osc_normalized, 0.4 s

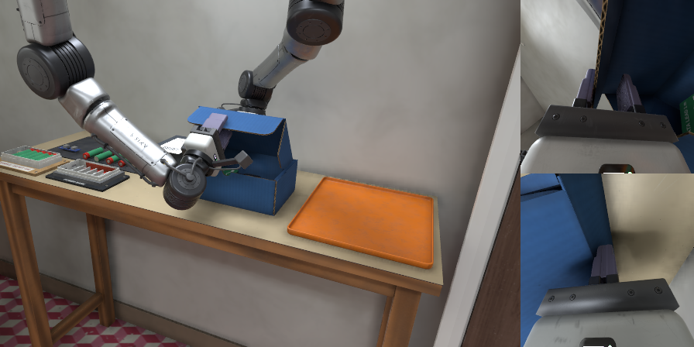R 466 53 895, -26 0 -97, 97 0 -26, 0. L 315 53 999, 87 1 49, 49 0 -87, 37. Base. Camera -431 -326 1228, 87 33 -37, 37 -93 5

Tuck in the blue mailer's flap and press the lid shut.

[0.000, 0.000, 0.000, 0.000, 0.000, 0.000, 0.99, 0.040, 0.003, -0.104, 0.006, 0.162, -0.002, 0.23, 0.000, 0.000, 0.000]
